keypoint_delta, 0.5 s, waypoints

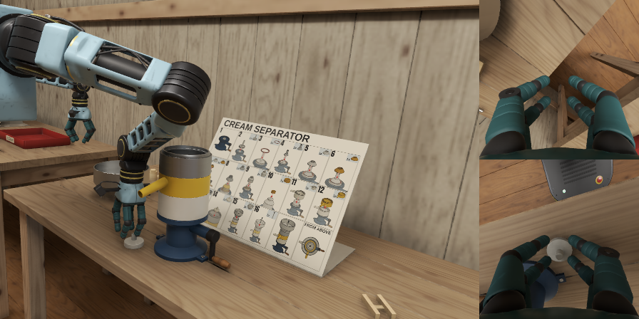R -261 422 897, -4 100 -4, -59 0 81, 26, tips 19 -21 131, 19 21 131, -19 21 131, -19 -20 131. L -630 309 1473, 0 100 0, -100 0 -3, 26, tips 19 21 131, 19 -21 131, -19 -21 131, -19 21 131. Base. Camera 473, 2 22 97, 100 -9 0

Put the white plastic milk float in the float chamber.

R500518500499500500499500500t500500500i500500500m500500500r500500500 L500500500505500500496500500t500500500i500501500r500500500 B500500500
